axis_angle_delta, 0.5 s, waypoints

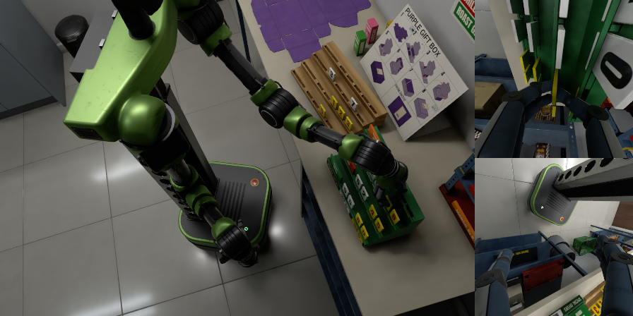R 279 -346 925, -17 46 -87, -52 71 48, 126, tips 0 -75 146, 12 74 147, -12 74 147. L 716 -170 1035, 11 -30 -95, 91 41 -2, 1, tips 0 10 145, 12 -8 146, -12 -8 146. Base. Camera 497 -622 2210, -22 41 -89, 97 19 -15

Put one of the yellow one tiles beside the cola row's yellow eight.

right position: 0.0 0.0 0.0; rotation: -0.96 -0.28 0.03 0.1; middle: 0.0 0.0 0.0
left position: 0.0 -0.2 -0.4; rotation: 0.89 0.45 0.06 1.4; gripper: 0.0; thumb: 0.0 0.1 0.0; index: 0.0 0.1 0.0; middle: 0.0 0.1 0.0
base: 0.0 0.0 0.0
